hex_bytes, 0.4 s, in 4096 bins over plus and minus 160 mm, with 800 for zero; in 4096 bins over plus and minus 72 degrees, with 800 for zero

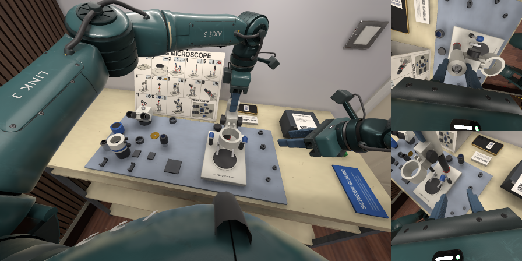R 269 326 284, -42 71 57, 81 0 59, 47. L 123 294 407, -1 100 0, -18 0 -98, 40. Base. Head 10 46. Camera 1342, 0 72 70, 100 0 0

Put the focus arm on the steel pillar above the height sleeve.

80080080080080080092C80380B866800800800FFF800800800800800
